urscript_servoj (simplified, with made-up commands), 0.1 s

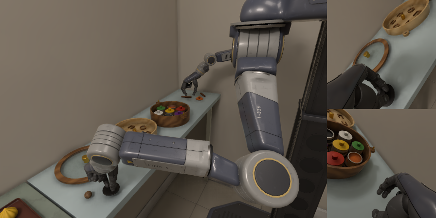R joints 79 77 -103 105 69 -43 7, 471 -277 82, 1 1 -100, 91 40 1, 32, tips 15 23 125, 23 70 125, 6 70 125, -10 40 66, -21 39 60. L joints 101 48 -76 85 73 -72 -48, 399 470 33, 0 0 -100, -93 37 0, 5, tips 15 -36 124, 23 -54 126, 7 -58 125, -10 -40 60, -21 -40 55. Torso joints 625. Base. Camera 30 731 448, 50 -78 -39, -85 -52 -5
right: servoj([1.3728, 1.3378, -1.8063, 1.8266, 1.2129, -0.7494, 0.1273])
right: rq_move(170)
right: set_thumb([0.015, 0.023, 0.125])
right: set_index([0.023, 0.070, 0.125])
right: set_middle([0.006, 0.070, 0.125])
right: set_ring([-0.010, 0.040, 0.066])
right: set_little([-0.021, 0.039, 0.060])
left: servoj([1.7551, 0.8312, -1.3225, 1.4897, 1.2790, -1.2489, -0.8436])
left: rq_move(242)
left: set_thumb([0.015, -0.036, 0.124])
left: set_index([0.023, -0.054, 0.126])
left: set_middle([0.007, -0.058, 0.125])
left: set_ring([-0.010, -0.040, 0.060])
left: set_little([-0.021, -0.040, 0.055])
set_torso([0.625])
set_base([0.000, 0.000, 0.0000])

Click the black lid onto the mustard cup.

right: servoj([1.4741, 1.3439, -1.8167, 1.7640, 1.3179, -0.7198, -0.0192])
right: rq_move(169)
right: set_little([-0.021, 0.039, 0.059])
left: servoj([1.7610, 0.8125, -1.3568, 1.6402, 1.2135, -1.2653, -0.6917])
left: rq_move(255)
left: set_thumb([0.016, -0.051, 0.119])
left: set_index([0.022, -0.045, 0.122])
left: set_middle([0.006, -0.049, 0.121])
left: set_ring([-0.010, -0.041, 0.058])
left: set_little([-0.021, -0.040, 0.053])
set_base([0.000, 0.000, 0.0002])
